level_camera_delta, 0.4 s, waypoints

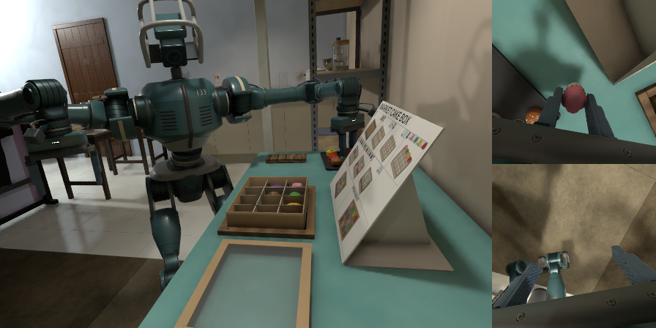R -432 210 642, 0 100 0, -93 0 -36, 110. L 317 276 948, 1 100 0, -85 1 -52, 34. Base. Camera 373, -3 29 96, 100 9 0

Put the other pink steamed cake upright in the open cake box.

R500500500 L376500403499500502499 B500500500
